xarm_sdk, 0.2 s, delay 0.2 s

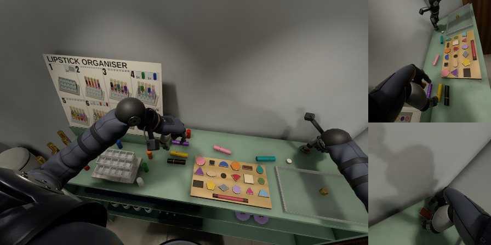R 706 -288 29, 14 18 -97, 77 -64 0, 25, tips 15 19 125, 15 74 126, 6 44 74, -10 40 66, -21 39 59. L 409 200 147, 0 0 -100, -78 63 0, 24, tips 15 -20 124, 15 -74 125, 6 -44 74, -10 -40 66, -22 -39 59. Base. Camera 121 32 642, 60 27 -75, 41 -91 0
right.set_servo_cartesian([706.3, -288.5, 29.0, -179.9, -13.2, 50.3])
right.set_gripper_position(219)
right.move_thumb(14.6, 19.3, 124.6)
right.move_index(15.3, 74.2, 125.6)
right.move_middle(6.5, 43.7, 74.5)
right.move_ring(-9.6, 39.9, 65.7)
right.move_little(-20.9, 39.2, 59.4)
left.set_servo_cartesian([409.4, 199.6, 147.1, 179.8, 0.1, -129.1])
left.set_gripper_position(210)
left.move_thumb(15.5, -20.0, 124.4)
left.move_index(15.3, -73.7, 125.4)
left.move_middle(5.8, -43.7, 73.8)
left.move_ring(-10.0, -39.9, 66.1)
left.move_little(-21.6, -39.3, 59.3)
base.move(0.0, 0.0, 0.0)

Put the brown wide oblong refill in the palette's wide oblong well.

right.set_servo_cartesian([704.7, -288.3, 16.3, -179.8, -13.2, 49.9])
right.set_gripper_position(103)
right.move_thumb(15.3, 28.6, 124.6)
right.move_index(15.4, 64.0, 125.7)
right.move_middle(5.7, 43.2, 74.3)
right.move_ring(-9.7, 40.5, 65.2)
right.move_little(-20.8, 38.6, 59.9)
left.set_gripper_position(214)
left.move_thumb(15.6, -19.9, 124.4)
left.move_index(15.2, -73.3, 125.4)
left.move_middle(6.2, -43.8, 73.7)
left.move_little(-21.4, -39.4, 59.3)
